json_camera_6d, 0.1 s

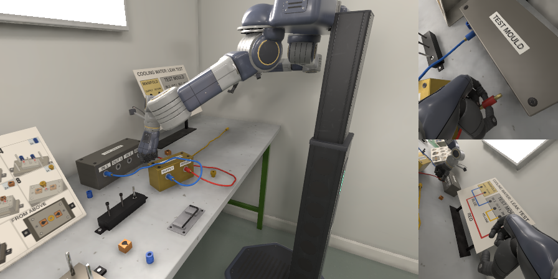R 92 -282 1375, -49 81 33, -80 -27 -54, 16, tips 17 25 107, 17 69 108, 6 44 74, -10 40 66, -22 39 60. L -245 79 994, 11 65 75, 38 -72 58, 2, tips 19 -34 105, 19 -57 107, 6 -45 63, -10 -43 56, -22 -42 51. Base. Camera 1324, 0 -93 -36
{"right": {"position": [0.092, -0.282, 1.375], "rotation": [0.344, 0.530, -0.775, -0.800, -0.266, -0.538], "gripper": 0.016, "thumb": [0.017, 0.025, 0.107], "index": [0.017, 0.069, 0.108], "middle": [0.006, 0.044, 0.074], "ring": [-0.010, 0.040, 0.066], "little": [-0.022, 0.039, 0.060]}, "left": {"position": [-0.245, 0.079, 0.994], "rotation": [-0.920, -0.220, 0.325, 0.377, -0.724, 0.577], "gripper": 0.002, "thumb": [0.019, -0.034, 0.105], "index": [0.019, -0.057, 0.107], "middle": [0.006, -0.045, 0.063], "ring": [-0.010, -0.043, 0.056], "little": [-0.022, -0.042, 0.051]}, "base": [0.000, 0.000, 0.000]}

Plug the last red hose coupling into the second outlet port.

{"right": {"position": [0.092, -0.282, 1.375], "rotation": [0.345, 0.530, -0.775, -0.800, -0.266, -0.538], "gripper": 0.016, "thumb": [0.017, 0.025, 0.107], "index": [0.017, 0.069, 0.108], "middle": [0.006, 0.044, 0.074], "ring": [-0.010, 0.040, 0.066], "little": [-0.021, 0.039, 0.060]}, "left": {"position": [-0.252, 0.083, 0.997], "rotation": [-0.920, -0.219, 0.326, 0.377, -0.724, 0.578], "gripper": 0.000, "thumb": [0.022, -0.058, 0.091], "index": [0.024, -0.034, 0.090], "middle": [0.006, -0.045, 0.063], "ring": [-0.010, -0.043, 0.056], "little": [-0.021, -0.042, 0.051]}, "base": [0.000, 0.000, 0.000]}
